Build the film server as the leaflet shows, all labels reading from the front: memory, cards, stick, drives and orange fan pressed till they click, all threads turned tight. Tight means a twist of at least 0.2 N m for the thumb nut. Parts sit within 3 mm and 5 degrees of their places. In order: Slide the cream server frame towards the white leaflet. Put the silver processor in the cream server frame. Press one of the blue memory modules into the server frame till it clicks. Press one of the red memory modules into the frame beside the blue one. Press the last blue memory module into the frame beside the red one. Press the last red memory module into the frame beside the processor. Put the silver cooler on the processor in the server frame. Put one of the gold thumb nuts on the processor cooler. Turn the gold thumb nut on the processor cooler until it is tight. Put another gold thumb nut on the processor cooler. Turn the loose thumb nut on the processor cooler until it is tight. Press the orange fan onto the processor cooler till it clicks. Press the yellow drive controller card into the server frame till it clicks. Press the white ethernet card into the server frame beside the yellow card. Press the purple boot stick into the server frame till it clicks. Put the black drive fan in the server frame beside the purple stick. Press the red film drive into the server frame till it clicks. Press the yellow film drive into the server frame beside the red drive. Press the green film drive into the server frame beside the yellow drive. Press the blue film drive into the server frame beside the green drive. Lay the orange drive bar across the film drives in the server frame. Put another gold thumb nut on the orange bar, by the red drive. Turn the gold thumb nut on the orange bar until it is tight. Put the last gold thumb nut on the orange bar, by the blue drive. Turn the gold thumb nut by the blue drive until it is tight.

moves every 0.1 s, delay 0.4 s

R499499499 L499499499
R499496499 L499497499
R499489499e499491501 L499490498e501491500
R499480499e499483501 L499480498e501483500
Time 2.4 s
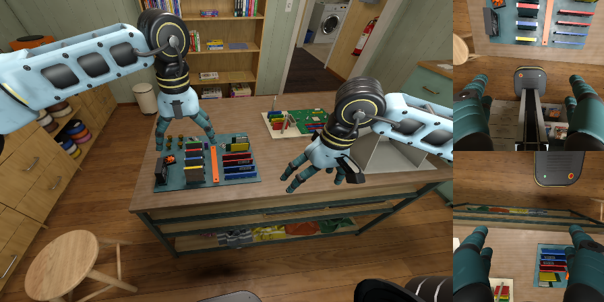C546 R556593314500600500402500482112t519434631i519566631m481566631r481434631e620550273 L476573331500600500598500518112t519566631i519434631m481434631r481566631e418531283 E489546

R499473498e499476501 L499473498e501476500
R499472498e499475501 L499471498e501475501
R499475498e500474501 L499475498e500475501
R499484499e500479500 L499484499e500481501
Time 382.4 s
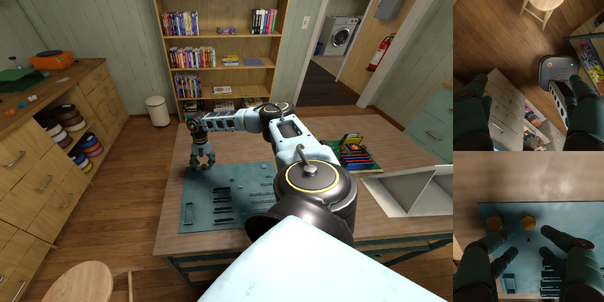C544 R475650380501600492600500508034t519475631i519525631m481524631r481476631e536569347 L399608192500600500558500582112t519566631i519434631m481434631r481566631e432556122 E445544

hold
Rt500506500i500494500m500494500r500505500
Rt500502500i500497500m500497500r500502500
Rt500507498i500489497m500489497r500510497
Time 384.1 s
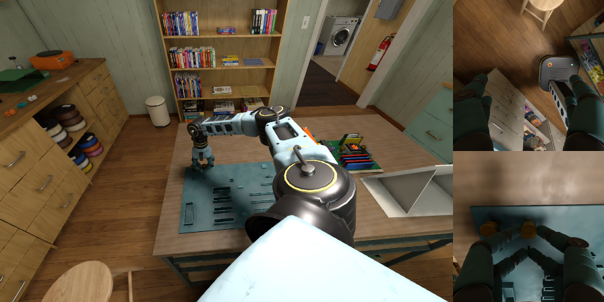C544 R475654380501600492600500508019t519483630i519518631m481505627r481493627e535570346 L399608191500600500558500582112t519566631i519434631m481434631r481566631e432556122 E445544

hold
hold
R501499500
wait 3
R502485499
R507471499500498500500
R527466500500494500500
R550471500500489500500
R569477501500485500500
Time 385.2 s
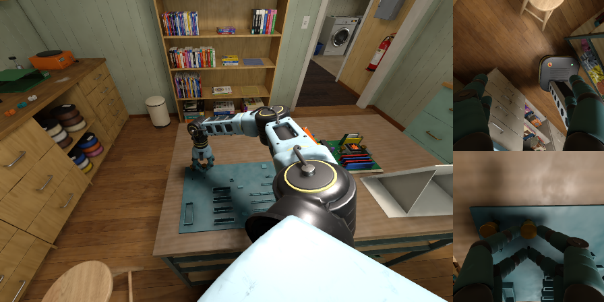C544 R475654380501600492600500508019t519483630i519518631m481504627r481493627e535570346 L399608191500600500558500582112t519566631i519434631m481434631r481566631e432556122 E445544

R577480501500483500500
R580481501500482500500
R580482500500482500500
R581482500500482500500
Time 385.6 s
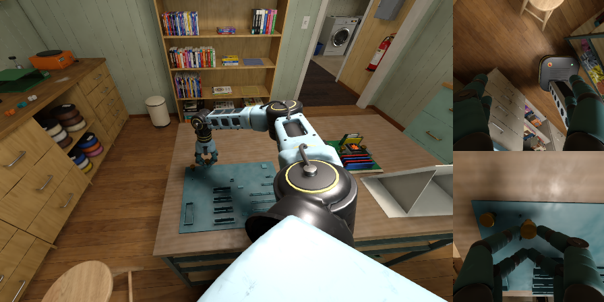C544 R485644380501600492599500516019t519483630i519518631m481504627r481493627e549564345 L399608191500600500558500582112t519566631i519434631m481434631r481566631e432556122 E445544

R581482500500482500500
R581481501500482499500e541480469
R581481500499482499500
R580482500499483499500
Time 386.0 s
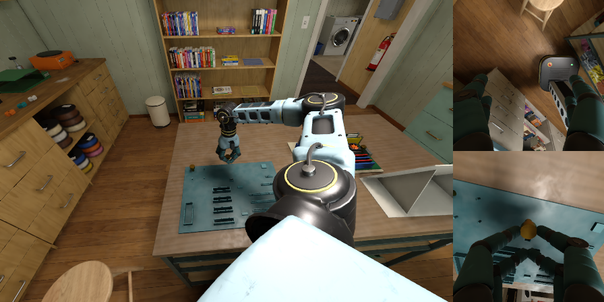C544 R511638381502600494593500536019t519483630i519518631m481504627r481493627e568556338 L399608192500600500558500582112t519566631i519434631m481434631r481566631e431556122 E445544

R580482500500483499500
R580482501500483499500
R580482500500482499500e521490470
R580482500500482499500
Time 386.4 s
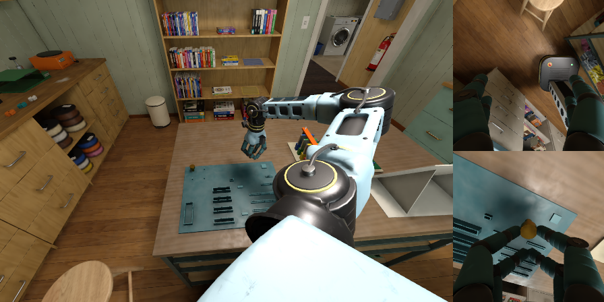C544 R538632382503600494584500554019t519483630i519518631m481504627r481493627e581549327 L399608192500600500558500582112t519566631i519434631m481434631r481566631e431556122 E445544

R579481500500482499500
R579481501500482499500
R579482501500482499500
R579482501500482499500e506504491
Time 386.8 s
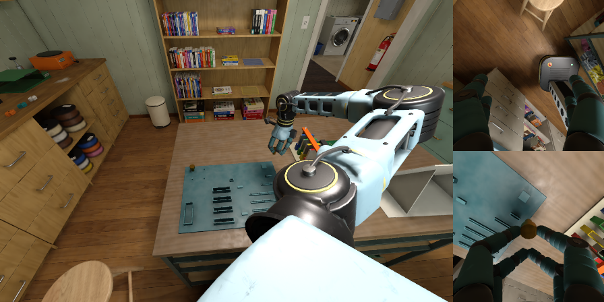C544 R565626382505600495571500570019t519483630i519518631m481504627r481493627e588545317 L399608192500600500558500582112t519566631i519434631m481434631r481566631e431556122 E445544

R576484500500483499500
R560496500499486499500
R541507500500490499500
R521511500
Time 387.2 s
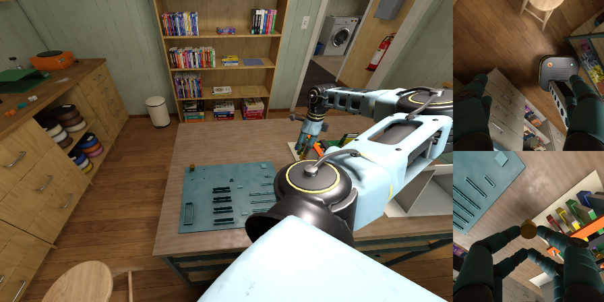C544 R591620383506600496556500583019t519483630i519518631m481504627r481493627e591544311 L399608192500600500558500582112t519566631i519434631m481434631r481566631e431556122 E445544

hold
hold
hold
hold
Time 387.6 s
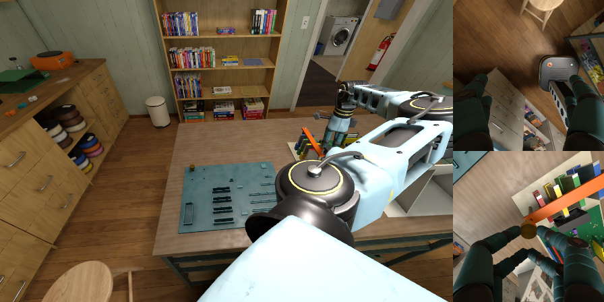C544 R610619383506600496542500591019t519483630i519518631m481504627r481493627e591547312 L399608192500600500558500582112t519566631i519434631m481434631r481566631e431556122 E445544

hold
hold
R499500499
hold
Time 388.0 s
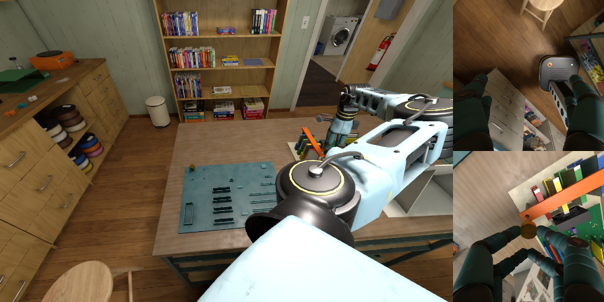C544 R612621383507600497541500591019t519483630i519518631m481504627r481493627e591547312 L399608192500600500558500582112t519566631i519434631m481434631r481566631e431556122 E445544

hold
R499499499
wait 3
R500500499
R500502499501500500500
R499504499502500500500
R499505499
R499505499
R500505499
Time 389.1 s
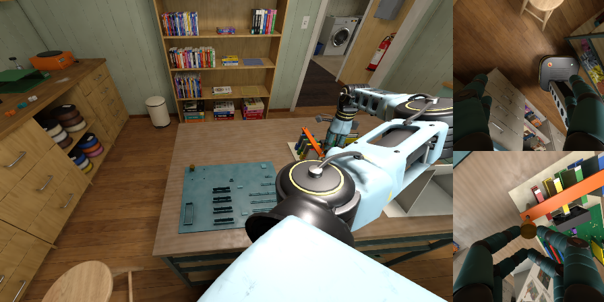C544 R611621383507600497541500591019t519483630i519518631m481504627r481493627e591547312 L399608192500600500558500582112t519566631i519434631m481434631r481566631e431556122 E445544

R500506499
R500506499
R499505499
R499505500
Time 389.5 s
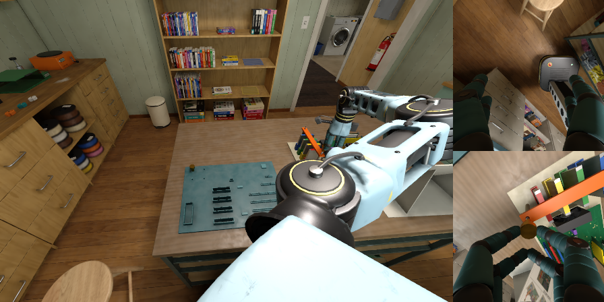C544 R611623383507600498541498591019t519483630i519518631m481504627r481493627e591547311 L399608192500600500558500582112t519566631i519434631m481434631r481566631e431556122 E445544

R499505500
R500505499
R500499499
R500499500
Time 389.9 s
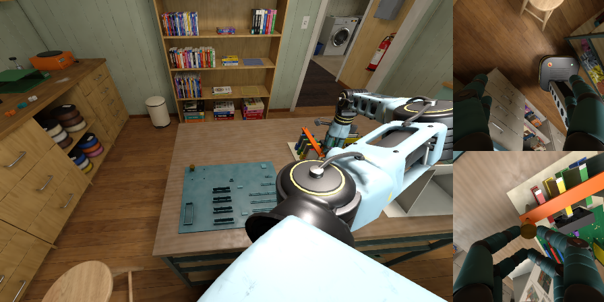C544 R611625382507600499541498591019t519483630i519518631m481504627r481493627e591548312 L399608192500600500558500582112t519566631i519434631m481434631r481566631e431556122 E445544

hold
hold
hold
hold
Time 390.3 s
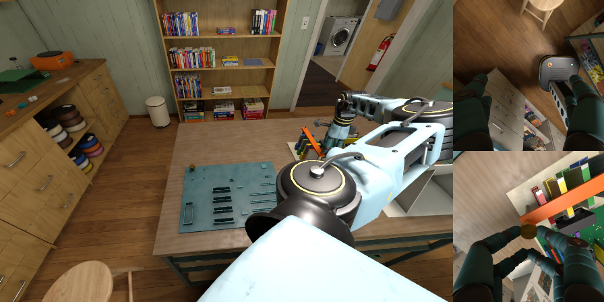C544 R611626383507600499541498591019t519483630i519518631m481504627r481493627e592548312 L399608192500600500558500582112t519566631i519434631m481434631r481566631e431557123 E445544

R497500497500525500500
R495500494500549500500
R492500493500568500500
R490500494500574500500e498496503
R489500496500576500500e498498503
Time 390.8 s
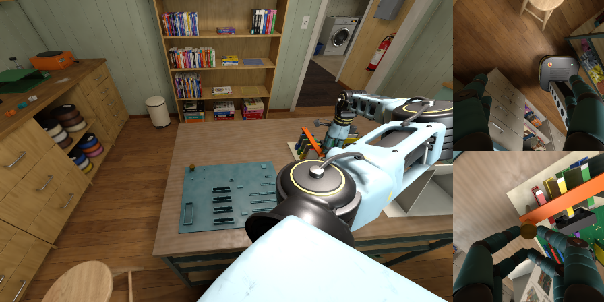C544 R611626382507600499542498591019t519483630i519518631m481504627r481493627e591548312 L399608192500600500558500582112t519566631i519434631m481434631r481566631e431556123 E445544

R488500499500577500500e498500504
R488500501500577500500
R489500504500577500500
R490500506500577500500
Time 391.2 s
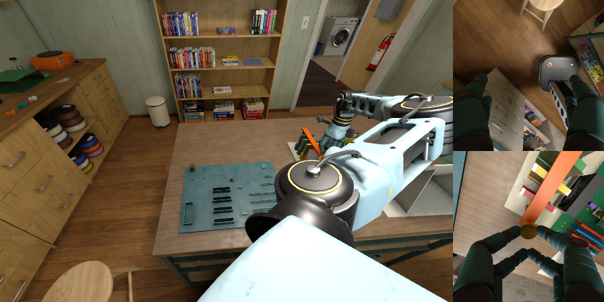C544 R609626380504600494593498538019t518483630i519518631m481504627r481493627e591546313 L399608192500600500558500582112t519566631i519434631m481434631r481566631e431556123 E445544

R491500508500577500500
R493500510500577500500e496497505
R496500511500577500500e497500506
R498500512500577500500t500514495r500511495
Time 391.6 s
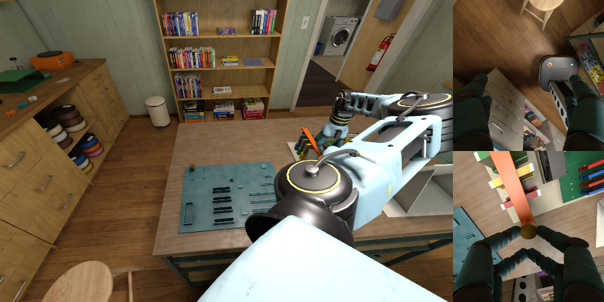C544 R605626381498600493588498452019t518483630i519518631m481504627r481493627e589545315 L399608192500600500558500582112t519566631i519434631m481434631r481566631e431557123 E445544

R501500512500577500500
R503500511501577500500
R505500510501576500500
R507500508500576500500e496494503
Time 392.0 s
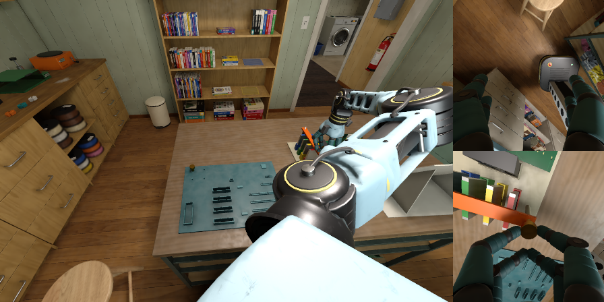C544 R603626384493600497517498401019t518483630i519518631m481504627r481493627e588544317 L399608192500600500558500582112t519566631i519434631m481434631r481566631e431557123 E445544

R509500506500576500500
R510500504500577500500
R511500502500577500500i500476489
R511500499500577500500
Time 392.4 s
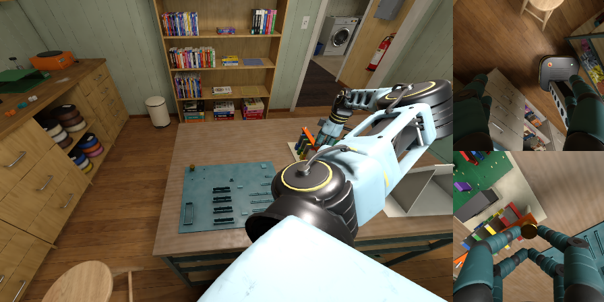C544 R604626388494600504434498425019t518483630i519518631m481504627r481493627e587542318 L399608192500600500558500582112t519566631i519434631m481434631r481566631e431557123 E445544

R511500497501577500500e494490505
R510500494501577500500e494489504
R508500493500573500500t500510497i500482493m500492496r500508496e492490506
R506500494500555500500t500504499i500494498m500497499r500503499e494493505
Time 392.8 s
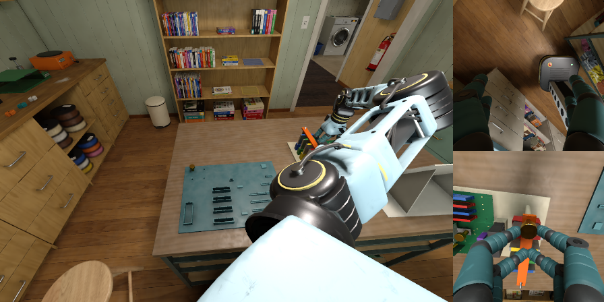C544 R607626389498600507400498503019t518483630i519518631m481504627r481493627e584539320 L399608192500600500558500582112t519566631i519434631m481434631r481566631e431557123 E445544

R503500496500534500500t500499500i500501500m500501500r500499500
Rt500497500i500503500m500503500r500497500
R500500499500506500500t500496500i500505500m500505500r500495500
R500500499
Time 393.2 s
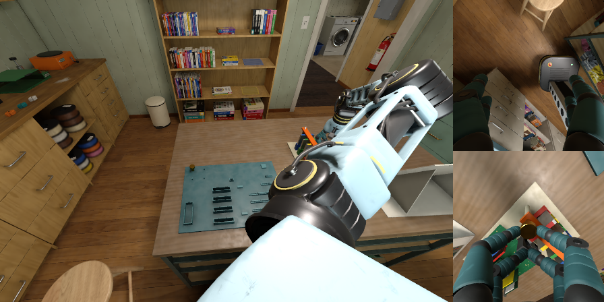C544 R611626387504600506438498578019t518483631i519518631m481505627r481493627e582535322 L399608192500600500558500582112t519566631i519434631m481434631r481566631e431556123 E445544

Ri500501500m500504501r500496501
Rm500510502r500493502
Ri500500501m500511502r500492502
Ri500501500m500510502r500492502
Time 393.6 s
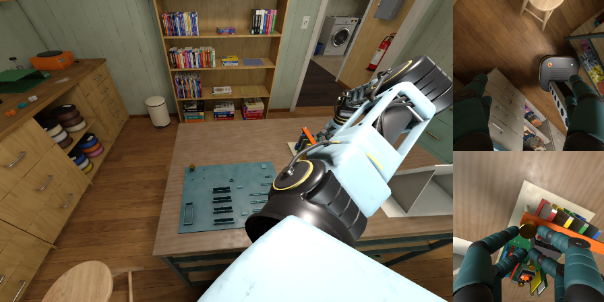C544 R611626387506600505455498589027t518479631i519522631m481508628r481489628e582535322 L399608192500600500558500582112t519566631i519434631m481434631r481566631e431556122 E445544

R499499500500496500500
R497499502500476499500m500504501r500496501
R494498505500454498500
R492498506500437498500
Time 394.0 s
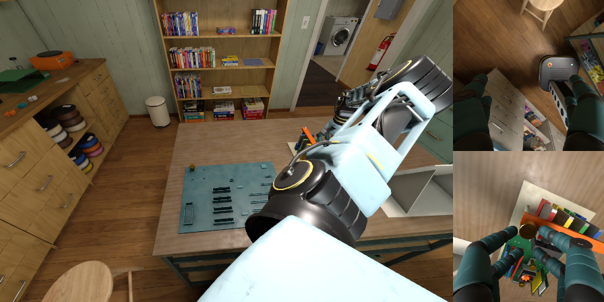C544 R611626386506600505456498590029t518477631i519523631m481518630r481482629e582535322 L399608192500600500558500582112t519566631i519434631m481434631r481566631e431556122 E445544

R491499505500429499500
R490499503500427499500e510510491
R490499501500426499500e510511491
R489499499500427500500e510513491
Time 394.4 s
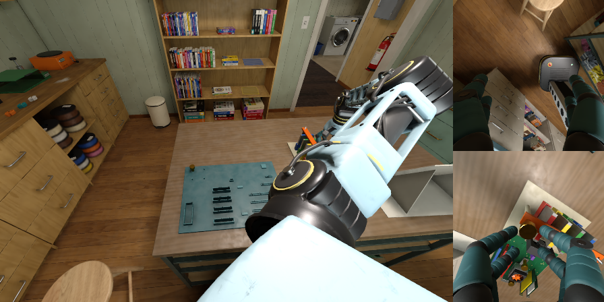C544 R610626388505600506430499571030t518477631i519523631m481522631r481478631e583536321 L399608192500600500558500582112t519566631i519434631m481434631r481566631e431556122 E445544

R489500497500427500500
R490500494500427500500
R492500492500426500500
R493499491500426500500
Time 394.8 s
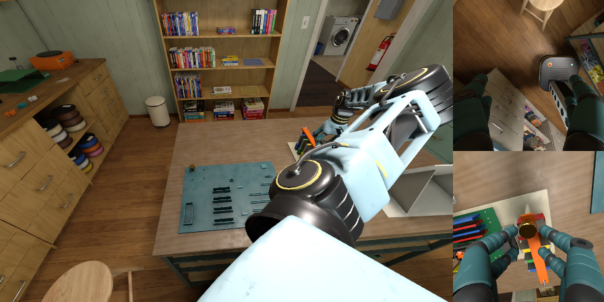C544 R607626389500600508400500495030t518477631i519523631m481523631r481477631e586539318 L399608192500600500558500582112t519566631i519434631m481434631r481566631e431556122 E445544

R495499490500426500500
R497499489500426500500e505510495
R499499488500426500500
R502500488500427500500
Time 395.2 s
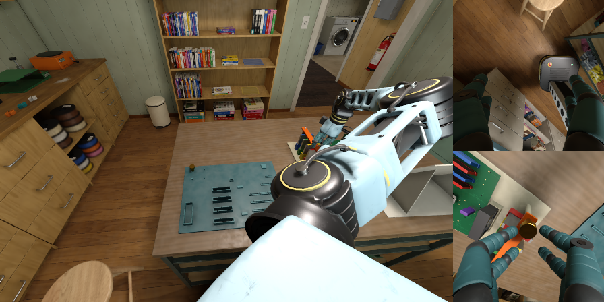C544 R603626387494600505438500422030t518477631i519523631m481523631r481477631e588542316 L399608192500600500558500582112t519566631i519434631m481434631r481566631e431556122 E445544

R504500489500427501500
R506500491500427501500
R508499492500426500500
R509499494500426500500e502506499
